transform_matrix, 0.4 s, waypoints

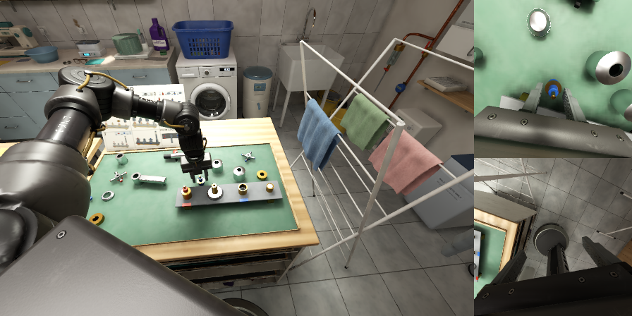R 340 -299 326, 0 0 -100, -42 -91 0, 110. L 482 366 48, 0 0 -100, 61 -79 0, 40. Base. Camera 123 34 651, 63 29 -72, 42 -91 0
right matrix: 0.905 -0.425 -0.004 0.340 -0.425 -0.905 0.000 -0.299 -0.004 0.002 -1.000 0.326; gripper: 0.110
left matrix: 0.794 0.608 -0.001 0.482 0.608 -0.794 0.004 0.366 0.001 -0.003 -1.000 0.048; gripper: 0.040
base: 0.000 0.000 0.000

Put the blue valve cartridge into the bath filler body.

left matrix: 0.793 0.609 -0.001 0.482 0.609 -0.793 0.003 0.366 0.001 -0.003 -1.000 0.048; gripper: 0.000
